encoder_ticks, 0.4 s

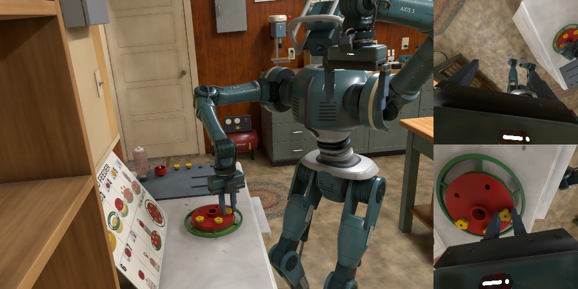R joints 94 19 -112 84 -83 70 -7, 495 -66 54, 0 1 -100, -94 35 0, 24. L joints -22 142 39 78 135 -103 22, 435 318 444, 0 0 -100, 0 -100 0, 110. Torso joints 421. Base. Camera 1187 716 653, -61 -72 -34, -74 67 -8
3122,2259,775,2999,1103,2843,1974,24,1793,3660,2497,2935,3588,880,2294,110,421,0,0,2048

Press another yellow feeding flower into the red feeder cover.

3101,2250,767,2980,1092,2829,1968,0,1786,3664,2497,2927,3588,880,2290,110,420,0,0,2048
